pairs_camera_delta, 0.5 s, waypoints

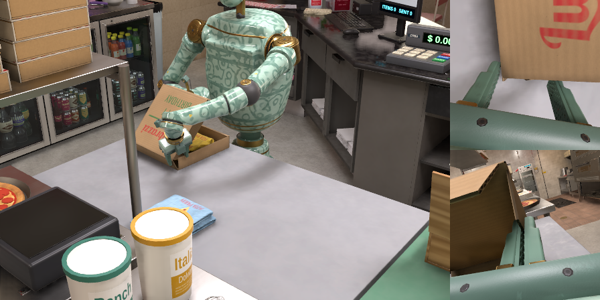R -257 -197 2248, -74 14 -66, -67 -26 70, 2. L -174 29 2046, 2 59 81, 85 -44 30, 59. Base. Camera 1810, -1 -90 -43

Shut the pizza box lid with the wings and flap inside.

R: position x=+3 y=-11 z=-3 rotation rx=+1.1 ry=+0.5 rz=-2.1 grip=-2 | L: position x=+5 y=+2 z=+4 rotation rx=-0.4 ry=-0.1 rz=+0.4 grip=-9
